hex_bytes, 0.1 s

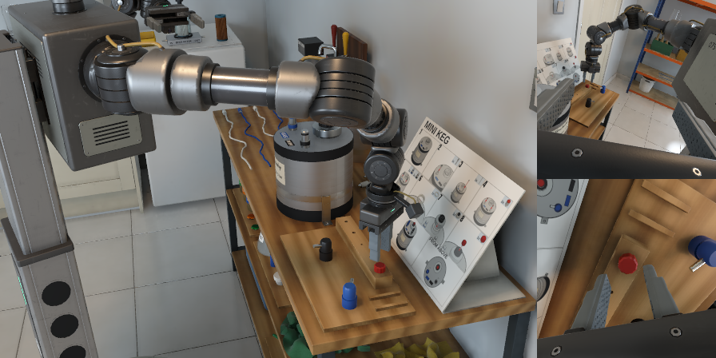R 205 739 1105, -1 100 0, -62 0 -79, 38. L -252 346 1614, 47 11 -87, -87 -7 -48, 110. Camera 833, -2 45 89, 100 5 0

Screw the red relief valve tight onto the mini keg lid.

7FF803806800800800A87800800800800800800000
